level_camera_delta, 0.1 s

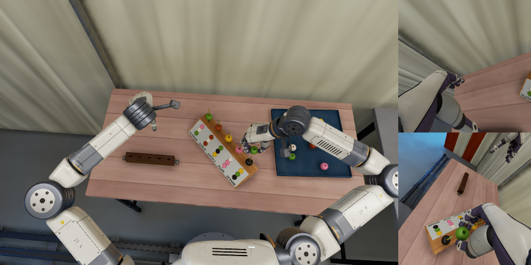R 185 919 342, 6 99 -14, -97 9 24, 24, tips 15 27 124, 24 66 126, 6 65 125, -10 43 56, -22 42 51. L -188 845 455, 0 100 0, 25 0 -97, 96, tips 15 12 123, 21 -106 124, 4 -106 125, -13 -107 122, -28 -104 102. Base. Camera 1151, -2 91 41, 100 2 0

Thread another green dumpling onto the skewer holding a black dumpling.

R500508496500500500485t500509498i499496499m500495498r500500500l501500500 L500500500 B500500500
